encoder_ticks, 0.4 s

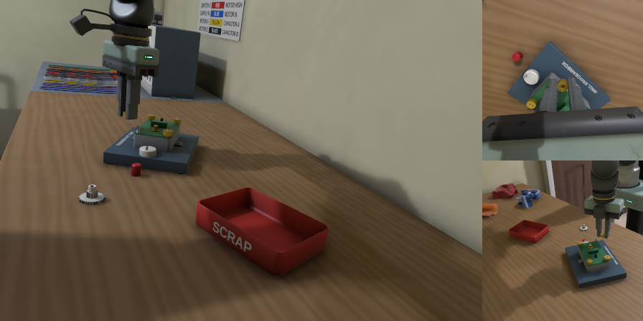R joints -20 43 19 81 -15 58 19, 551 325 90, 0 0 -100, -40 91 0, 16. Torso joints 452. Camera 449 -385 256, 42 85 -32, 91 -40 14
1816,2543,2264,2970,1872,2706,2264,16,452

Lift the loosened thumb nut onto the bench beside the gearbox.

1728,2531,2138,2977,1972,2688,2725,0,452
